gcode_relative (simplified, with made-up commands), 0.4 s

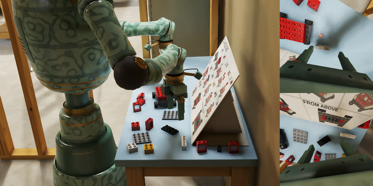R 288 -313 828, 0 1 -100, -8 -100 -1, 83. L 435 49 827, -1 1 -100, 32 95 1, 83. Base. Camera -234 -1321 1440, 33 85 -42, 92 -39 -8

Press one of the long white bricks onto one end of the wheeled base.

T1 G91 G1 X-22.7 Y-75.2 Z-35.1 A0.2 B-0.2 C-20.3 S82.6
T2 G91 G1 X4.6 Y-14.2 Z-33.0 A0.1 B0.1 C5.6 S82.6
